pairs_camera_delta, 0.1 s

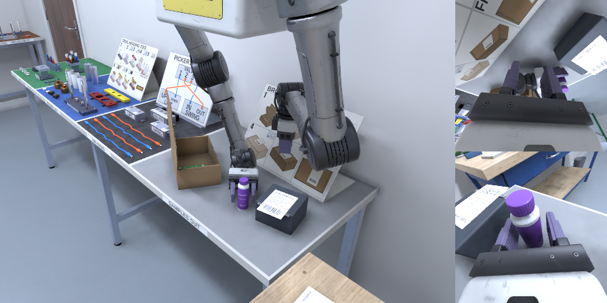R 48 139 1050, -5 64 -77, -100 -3 5, 51. L 186 -18 1084, -1 87 49, -25 48 -84, 40. Base. Camera 688, 0 -87 -49

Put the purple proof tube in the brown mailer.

R: position x=+0 y=+0 z=+1 grip=-4 | base forward=+0 left=+0 turn_left=+0.0
